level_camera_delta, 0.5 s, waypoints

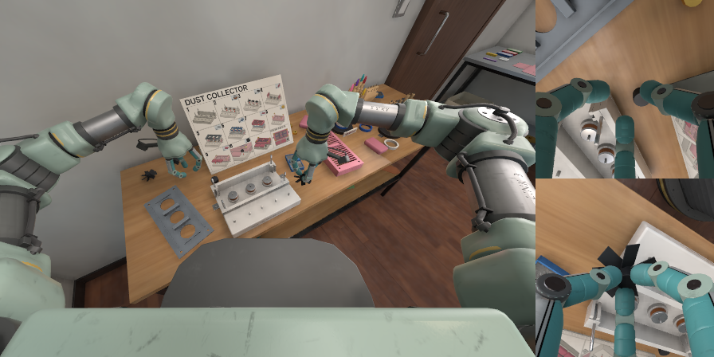R 122 461 377, -6 100 -3, -87 -7 -49, 11, tips 0 -12 145, 13 7 146, -12 7 146. L -278 468 406, 0 100 0, -62 0 78, 31, tips 0 24 147, 20 -12 147, -21 -12 147. Base. Head 0 52. Camera 592, 0 79 61, 100 0 0

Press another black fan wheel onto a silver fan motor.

R500500500500500500489t500507497i483494491m517494491 L284539563500422500501t500500500i500500500m500500500
